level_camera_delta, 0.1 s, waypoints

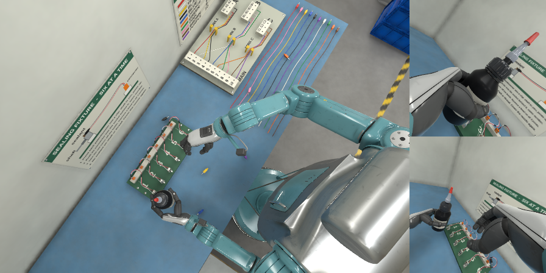R -32 851 124, -18 94 -30, -98 -19 1, 28, tips 15 25 125, 21 68 126, 5 68 126. L -156 1002 -17, -35 6 94, 94 -1 35, 51, tips 14 -22 123, 20 -93 126, 4 -82 125. Base. Camera 1139, 0 98 20, 100 0 0

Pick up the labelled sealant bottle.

R494489491507495499499i500501500m500500500 L523501528500507500486t503486497i500503501m500506499 B500500500
